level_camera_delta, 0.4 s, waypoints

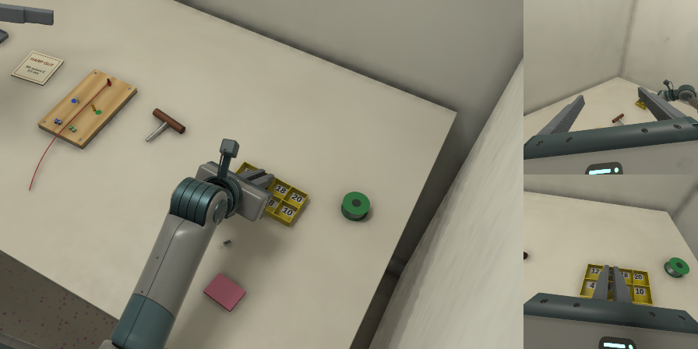R 32 878 610, 40 65 65, 85 0 -53, 10. L -356 633 814, 97 23 12, 18 -27 -95, 128. Camera 1702, 3 82 58, 100 -3 0

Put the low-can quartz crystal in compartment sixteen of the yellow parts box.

R500500500500500500503 L500500499500500500500
